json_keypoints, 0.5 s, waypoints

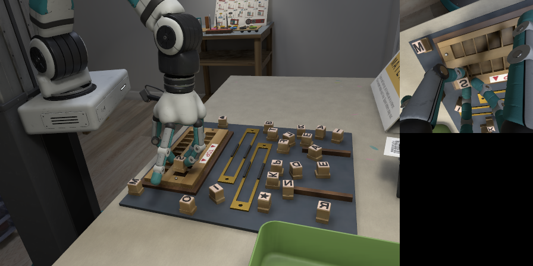R 400 -245 62, -10 -6 -99, 99 4 -10, 20, tips 0 -18 147, 108 -35 134, 10 13 146, -11 16 147, -108 -35 133. Base. Camera 523 -822 408, -12 89 -45, 99 8 -10
{"arm": {"points": [412.5, -238.4, 181.0, 380.3, -245.9, 64.0, 420.1, -244.3, 59.8], "thumb": [0.0, -17.9, 146.6], "index": [107.7, -34.7, 133.9], "middle": [10.1, 13.0, 145.9], "ring": [-11.1, 16.3, 146.7], "little": [-108.2, -35.2, 133.4]}, "base": [0.0, 0.0, 0.000]}

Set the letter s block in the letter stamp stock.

{"arm": {"points": [414.8, -237.3, 170.5, 384.0, -244.0, 53.2, 421.8, -242.4, 49.4], "thumb": [0.0, -16.8, 146.1], "index": [110.3, -35.5, 131.6], "middle": [10.1, 13.6, 146.7], "ring": [-10.5, 15.1, 146.3], "little": [-111.1, -35.8, 130.7]}}
